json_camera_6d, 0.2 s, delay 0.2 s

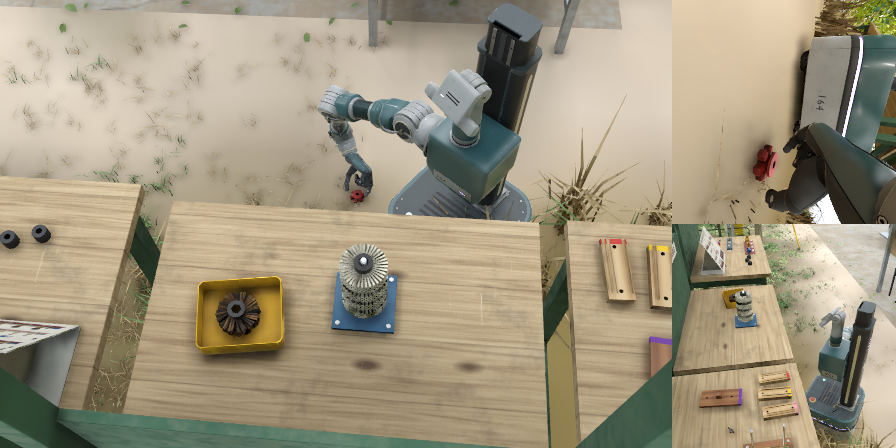R 77 -123 2687, -23 95 21, 95 27 -19, 39, tips 15 9 124, 15 83 125, 7 44 74, -10 40 66, -21 39 59. Base. Camera 2329, -5 -49 -87
{"arm": {"position": [0.077, -0.123, 2.687], "rotation": [0.233, -0.151, 0.961, 0.945, 0.268, -0.187], "gripper": 0.039, "thumb": [0.015, 0.009, 0.124], "index": [0.015, 0.083, 0.125], "middle": [0.007, 0.044, 0.074], "ring": [-0.010, 0.040, 0.066], "little": [-0.021, 0.039, 0.059]}, "base": [0.000, 0.000, 0.000]}

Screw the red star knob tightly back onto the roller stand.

{"arm": {"position": [0.078, -0.112, 2.708], "rotation": [0.234, -0.151, 0.960, 0.945, 0.268, -0.188], "gripper": 0.039, "thumb": [0.015, 0.009, 0.124], "index": [0.015, 0.083, 0.125], "middle": [0.007, 0.044, 0.074], "ring": [-0.010, 0.040, 0.066], "little": [-0.021, 0.039, 0.059]}, "base": [0.000, 0.000, 0.000]}
